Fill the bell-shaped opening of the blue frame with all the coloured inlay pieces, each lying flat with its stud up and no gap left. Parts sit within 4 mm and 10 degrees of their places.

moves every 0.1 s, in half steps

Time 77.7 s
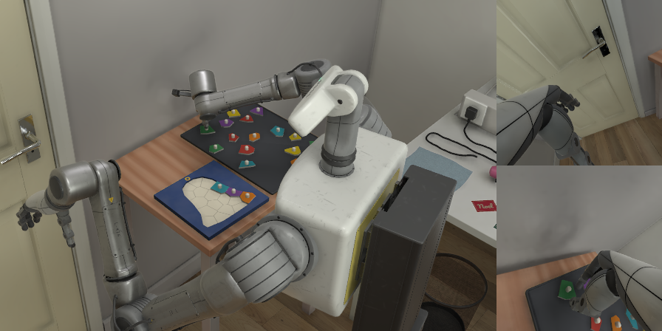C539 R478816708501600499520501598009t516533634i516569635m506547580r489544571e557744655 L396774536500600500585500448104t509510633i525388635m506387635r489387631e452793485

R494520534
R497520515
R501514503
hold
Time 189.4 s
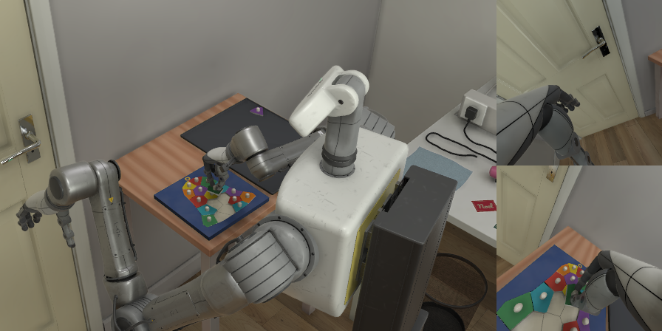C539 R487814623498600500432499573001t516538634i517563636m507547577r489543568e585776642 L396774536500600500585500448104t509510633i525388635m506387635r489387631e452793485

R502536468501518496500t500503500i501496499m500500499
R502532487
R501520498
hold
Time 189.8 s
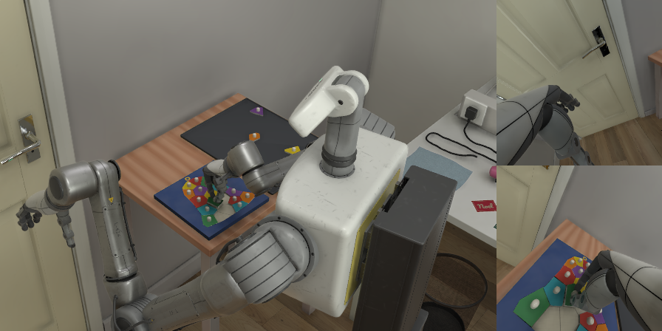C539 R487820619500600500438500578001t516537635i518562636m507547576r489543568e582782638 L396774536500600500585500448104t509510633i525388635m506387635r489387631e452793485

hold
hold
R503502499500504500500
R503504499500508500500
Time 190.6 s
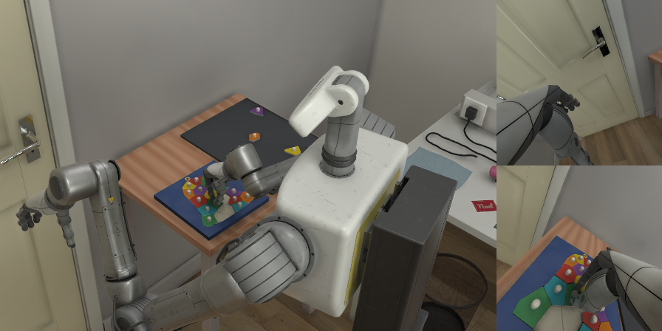C539 R488822619500600500441500581001t516537635i518562636m507547576r489543568e582784637 L396774536500600500585500448104t509510633i525388635m506387635r489387631e452793485

R498502499
R498502499500502500500
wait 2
R499498497t500503499i500498499
Rt500501500i500499500
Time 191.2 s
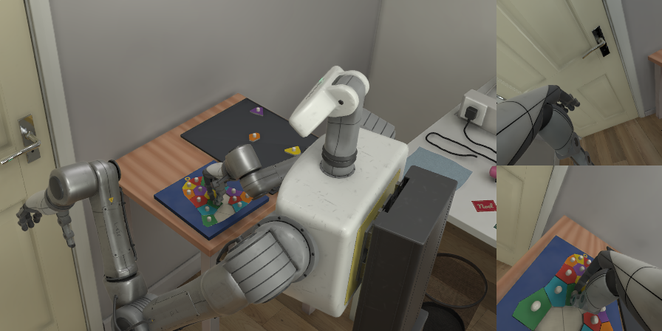C539 R487823619500600500442500581001t516537635i517562636m507547576r489543568e581784637 L396774536500600500585500448104t509510633i525388635m506387635r489387631e452793485

Rt500499500i500501500
hold
R501498498t500499500i500501500
R501494498t500499500i500501500
R501482498t500497500i500503500
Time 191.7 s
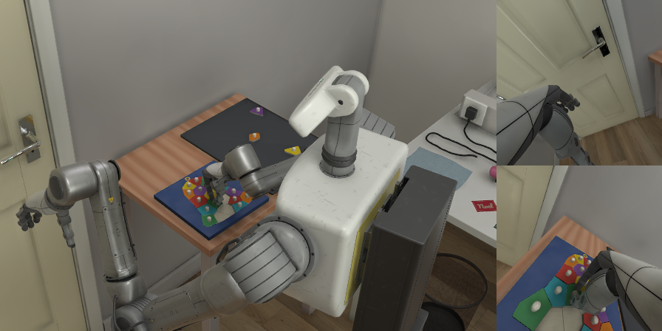C539 R487822619500600500442500581004t516536635i517564636m507547576r489543568e581784637 L396774536500600500585500448104t509510633i525388635m506387635r489387631e452793485

R502468504t499496500i499505500m500500501r500500501
R508462527m500500502r500500502
R517462557m500500502r500500502e529452532
R528472588500498500500m500500502r500500502e556434539
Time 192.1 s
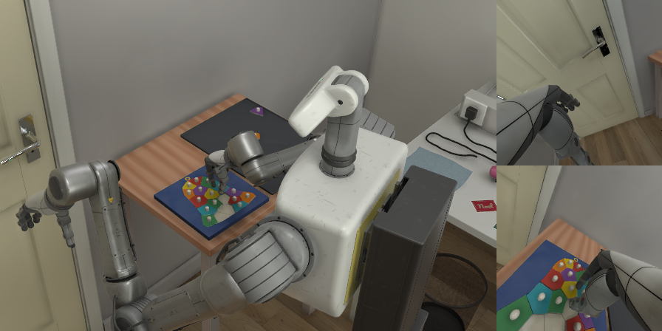C539 R489815627500600500442500581010t515532635i517568636m507547578r489543570e584779640 L396774536500600500585500448104t509510633i525388635m506387635r489387631e452793485

R534484611500496500500t500501499m500500502e574424537
R537494625502494501500e578422530
R538494631502492501500
R538496631502492501500
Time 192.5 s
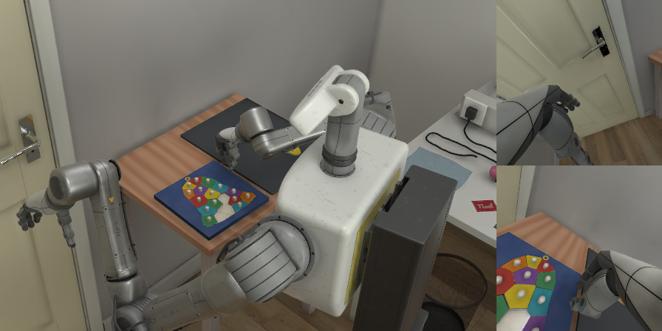C539 R496814653501600500438501578009t516533634i517569636m507547580r489543571e599763647 L396774536500600500585500448104t509510633i525388635m506387635r489387631e452793485

R538498631502494501500
R538498631502494501500
R538498631502492501500
R541498630502492501500e517446511
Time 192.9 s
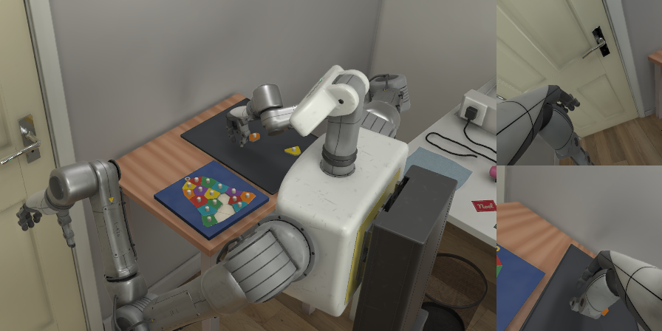C539 R504814681500600500434500575009t516533634i517569636m507547580r489543571e608750649 L396774536500600500585500448104t509510633i525388635m506387635r489387631e452793485

R541498630502494501500
R538496631502494501500
R538498631500492500500
R538498631502492501500
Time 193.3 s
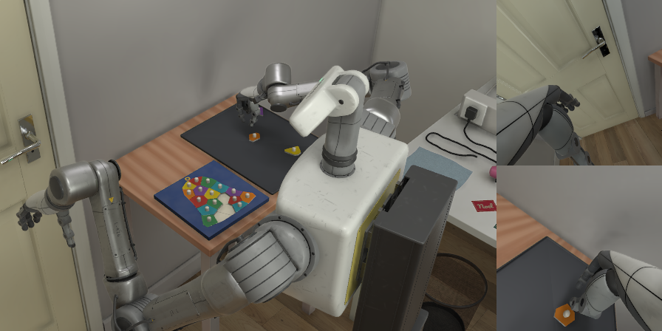C539 R512814708500600499430501571009t516533634i517569636m507547580r489543571e608741651 L396774536500600500585500448104t509510633i525388635m506387635r489387631e452793485

R537498628502494501500
R534500619503496499500
R531504605503496499500
R526512584503496499500
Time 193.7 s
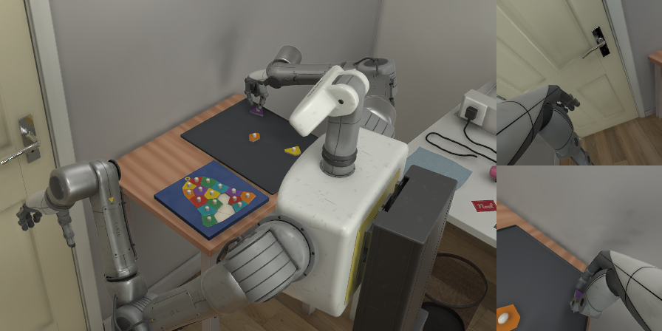C539 R518814730499600499427500569009t516533634i517569636m507547580r489543571e599741654 L396774536500600500585500448104t509510633i525388635m506387635r489387631e452793485

R520518564
R512524537
R504524515
R502516501
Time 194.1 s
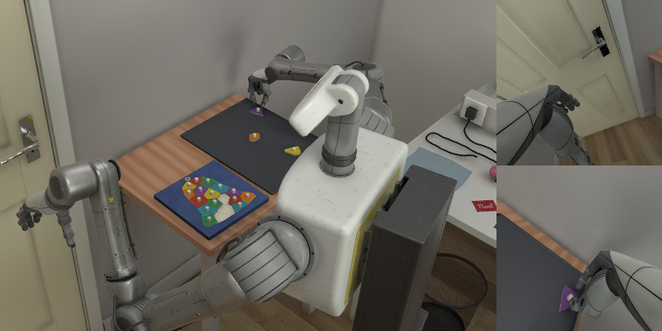C539 R521819740499600500427500568009t516533634i517569636m507547580r489543571e591745655 L396774536500600500585500448104t509510633i525388635m506387635r489387631e452793485

hold
hold
R501498496
hold
R501502498
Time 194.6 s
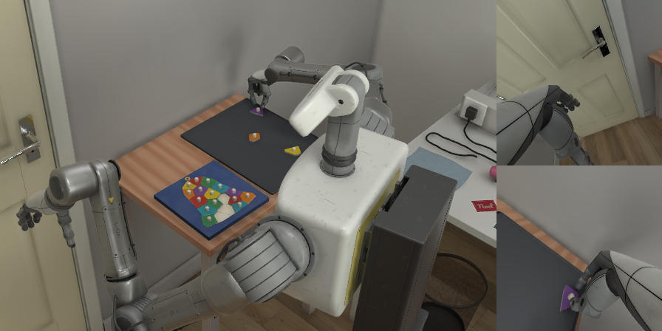C539 R521820740500600500427500568009t516533634i517569636m507547580r489543571e591746655 L396774536500600500585500448104t509510633i525388635m506387635r489387631e452793485

R501506498
R499512497
R499514497
R501512496
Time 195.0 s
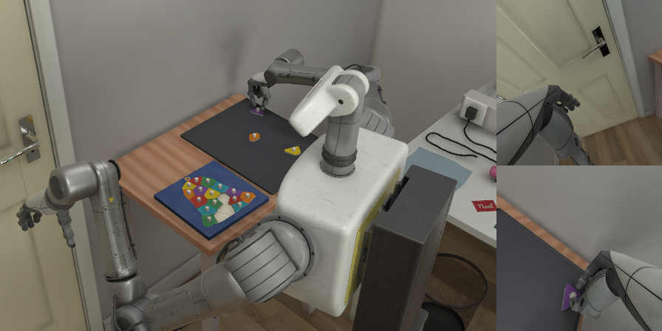C539 R521823740500600500427500568009t516533634i517569636m507547580r489543571e589747655 L396774536500600500585500448104t509510633i525388635m506387635r489387631e452793485

R501508496
hold
hold
hold
Rt500502500i500496499
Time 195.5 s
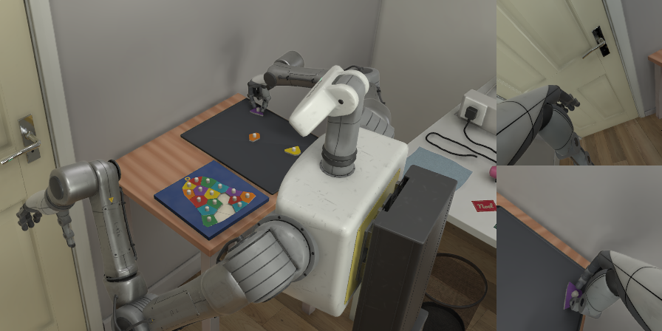C539 R521824740500600500427500568009t516533634i517569636m507547580r489543571e589748655 L396774536500600500585500448104t509510633i525388635m506387635r489387631e452793485

Rt501504500i501494500
hold
Rt501504500i500499500
Rt500502500i500497499m499500499r500500499
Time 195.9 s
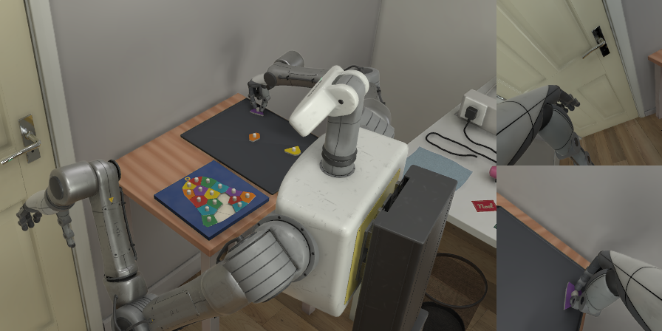C539 R521824740500600500427500568003t516537634i517564636m507547580r489543571e589748655 L396774536500600500585500448104t509510633i525388635m506387635r489387631e452793485

Rt500502500i500497499m500500498r500500498
R501492498
R501480498t500502499m500500498r500500498
R499464490500498500500t500503499
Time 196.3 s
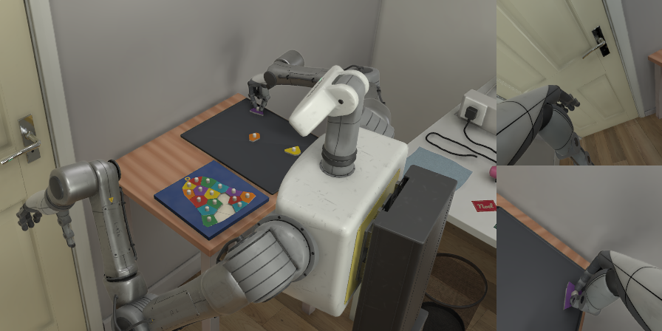C539 R521823741500600500427500568002t516537635i517563635m507547578r489543569e589748655 L396774536500600500585500448104t509510633i525388635m506387635r489387631e452793485

R496450473500496500500
R493446450500492500500m500499499
R485456418500488500500e555452496
R479472390500482500500e554460495
